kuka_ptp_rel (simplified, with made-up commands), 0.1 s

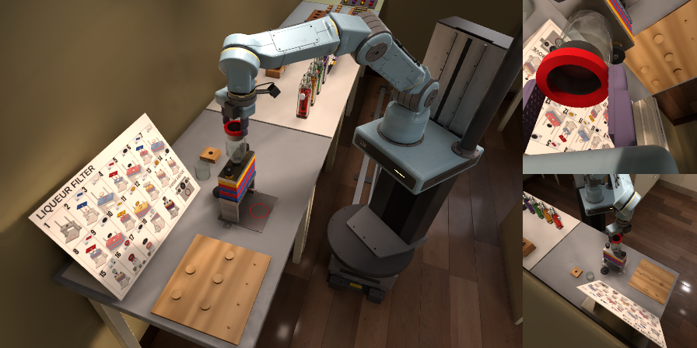R joints -9 47 -23 50 -16 103 -56, 704 -3 1161, -1 -1 -100, -27 96 -1, 57. Torso joints 585. Base. Camera 1024 636 1689, -37 -62 -69, -87 50 1

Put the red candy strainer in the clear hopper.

PTP_REL {A1 -0.04, A2 0.05, A3 0.05, A4 0.47, A5 0.32, A6 -0.69, A7 0.26}
GRIP(53.3)
